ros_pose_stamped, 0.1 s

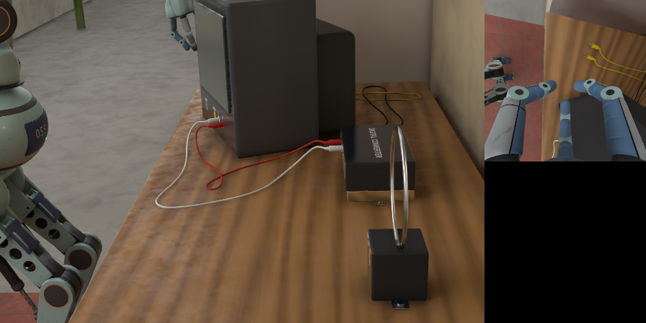R 435 273 170, 25 6 -97, 90 -38 21, 33, tips 0 -24 147, 21 13 146, -21 12 147. Base. Camera 765 -1733 569, -10 93 -35, 99 8 -6
pose: {position: {x: 0.4352, y: 0.2727, z: 0.1699}, orientation: {x: 0.823, y: 0.554, z: 0.121, w: 0.047}}
gripper: {position: 0.0331}
thumb: {thumb_x: 0.0000, thumb_y: -0.0244, thumb_z: 0.1470}
index: {index_x: 0.0212, index_y: 0.0125, index_z: 0.1463}
middle: {middle_x: -0.0214, middle_y: 0.0124, middle_z: 0.1469}
base: {forward: 0.0000, left: 0.0000, turn_left: 0.000}

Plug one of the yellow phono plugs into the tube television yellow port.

pose: {position: {x: 0.4539, y: 0.2753, z: 0.1613}, orientation: {x: 0.865, y: 0.486, z: 0.120, w: 0.035}}
gripper: {position: 0.0330}
thumb: {thumb_x: 0.0000, thumb_y: -0.0246, thumb_z: 0.1471}
index: {index_x: 0.0217, index_y: 0.0126, index_z: 0.1467}
middle: {middle_x: -0.0215, middle_y: 0.0124, middle_z: 0.1469}
base: {forward: 0.0000, left: -0.0001, turn_left: 0.000}
